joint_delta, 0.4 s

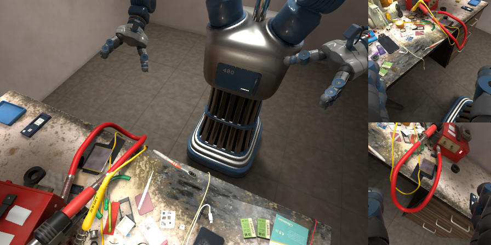R joints 32 20 -12 140 128 49 -119, 430 -345 225, 87 12 -47, 33 -85 41, 115, tips 0 -70 116, 15 68 118, -15 68 118. L joints 21 5 -9 140 78 44 -55, 394 197 310, 59 -64 -49, -71 -70 5, 115, tips 0 72 116, 15 -71 117, -15 -71 117. Torso joints 196. Camera 865 88 655, -52 -26 -81, -43 90 -2

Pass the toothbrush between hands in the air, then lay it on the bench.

R331575509492765457296467t500518500i500482499m500482499
